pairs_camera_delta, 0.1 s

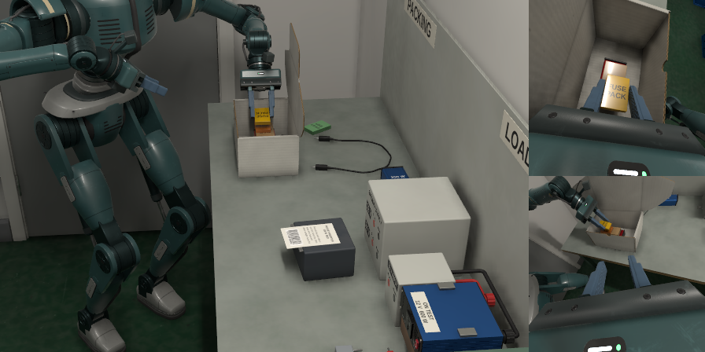R -255 -212 1835, 70 28 65, 52 43 -74, 40. L -6 -171 2106, 5 98 -20, -100 4 -7, 41. Base. Camera 1013, 0 -86 -50

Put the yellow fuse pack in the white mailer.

R: position x=+0 y=+0 z=+0 | L: position x=+0 y=+13 z=+8 rotation rx=+0.4 ry=+0.0 rz=-0.1 grip=-2 | base forward=+0 left=+0 turn_left=+0.0
